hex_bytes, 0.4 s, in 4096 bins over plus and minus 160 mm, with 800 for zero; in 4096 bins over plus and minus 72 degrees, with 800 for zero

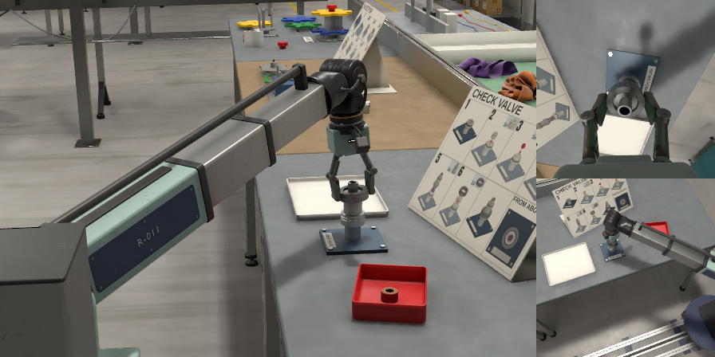R 154 562 1661, 9 100 2, -97 10 -24, 57. Base. Camera 673, -1 31 95, 100 2 0

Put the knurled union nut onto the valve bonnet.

80180381A7977FA801822800800800
